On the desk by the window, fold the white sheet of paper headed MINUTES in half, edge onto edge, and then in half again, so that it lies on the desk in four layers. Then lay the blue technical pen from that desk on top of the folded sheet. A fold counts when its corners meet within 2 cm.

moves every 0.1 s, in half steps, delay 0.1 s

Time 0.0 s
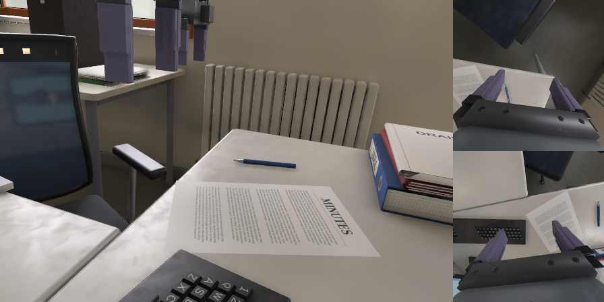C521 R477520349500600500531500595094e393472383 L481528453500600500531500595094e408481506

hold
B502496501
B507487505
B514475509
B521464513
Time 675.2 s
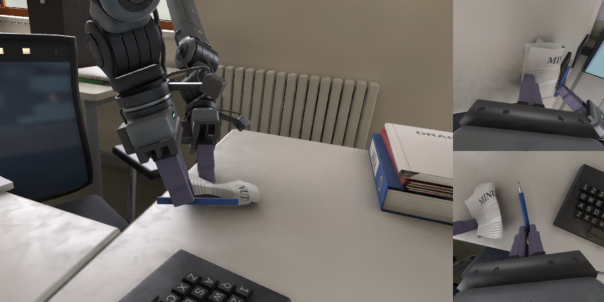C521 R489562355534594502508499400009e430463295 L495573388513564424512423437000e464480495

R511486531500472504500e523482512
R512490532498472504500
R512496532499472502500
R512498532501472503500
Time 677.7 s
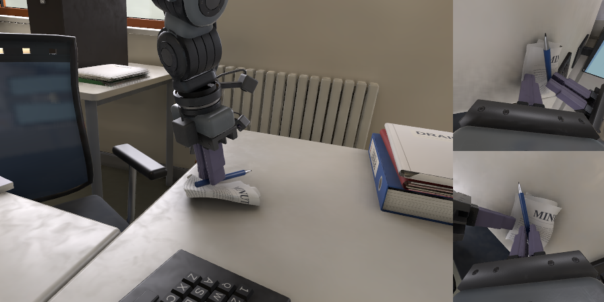C521 R499566379520596518568500426009e446461315 L495573388513564424512423437000e464480495

R498510499 L500494500
R500510500 L500494500
R500510500 L500494500
R500508500501500498500 L500494500
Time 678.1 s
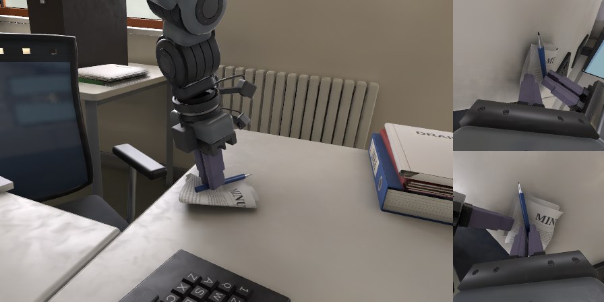C521 R499569379521596519568499426009e445462315 L495572388513564424512423437000e464479495

hold
R500502500
hold
hold
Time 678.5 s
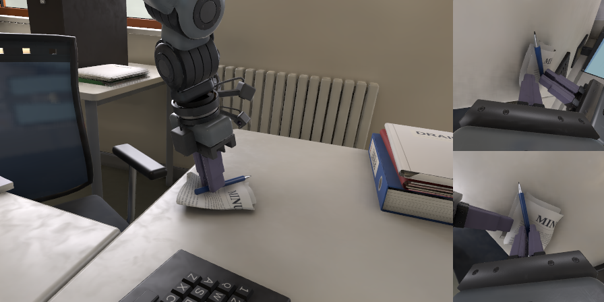C521 R499569379522596519568499426009e445463315 L495572388513564424512423437000e464479496

hold
L499496502
R500502500 L499490506
L499486511
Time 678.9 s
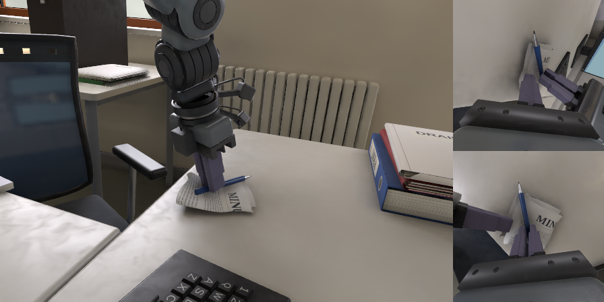C521 R499570379522596519568499426009e445463315 L495571388513564424512423437000e464479496

L498486512
R500502500 L497486514
L498484517
R500502500 L499486518
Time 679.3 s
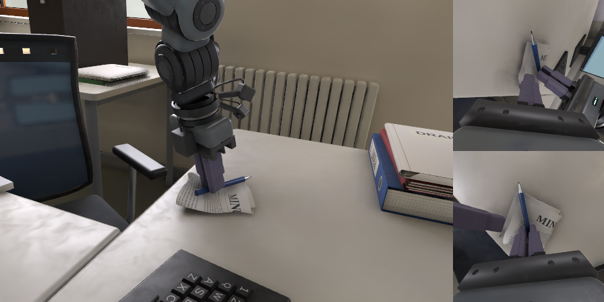C521 R499570379522596519568499426009e445463315 L495568392513564424512423437000e464476500

R500502500503500499500 L499488518
L500492513
R498502499500500500500 L500494509
L501496507
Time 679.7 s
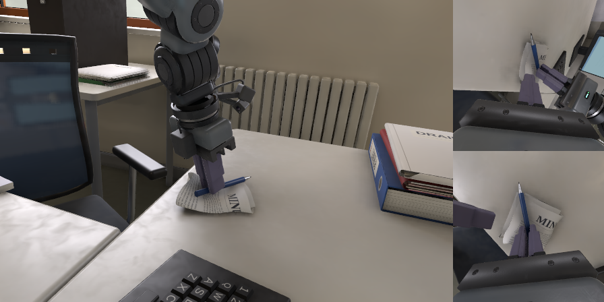C521 R499570379522595520568500426009e445464315 L495565395513564424512423437000e464474504

hold
R500500500
hold
hold
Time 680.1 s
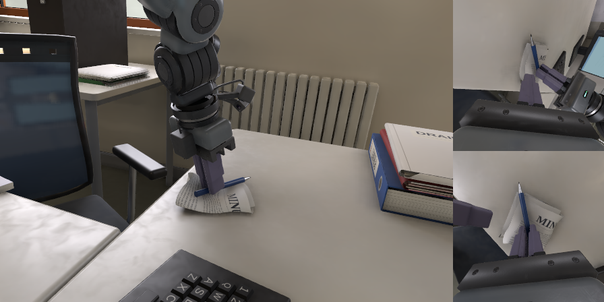C521 R499570379522596520568500426009e445464315 L495565396513564424512423437000e464474505

R500498500
R500496500
R500496500
R500496500500500500513
hold
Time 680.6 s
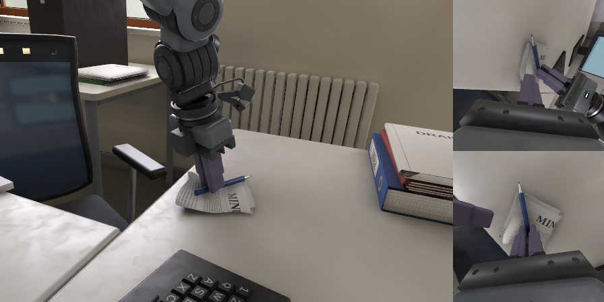C521 R499570379522595520568500426009e445463315 L495565396513564424512423437000e464474504

hold
hold
hold
hold
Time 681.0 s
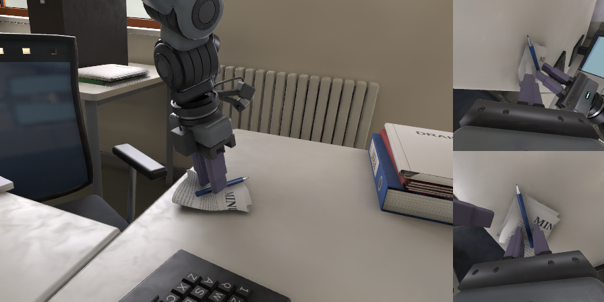C521 R499569379522595520568500426022e445463314 L495565396513564424512423437000e464474504

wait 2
R500498500
R500496500
R500492500
R500490500
R500490500
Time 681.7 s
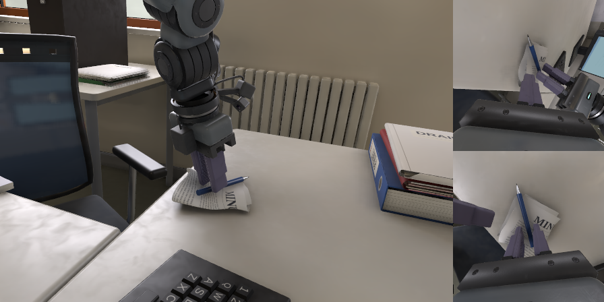C521 R499568379522596520568500426022e445463314 L495565396513564424512423437000e464474504

R500490500
R500492500
R502496501
hold
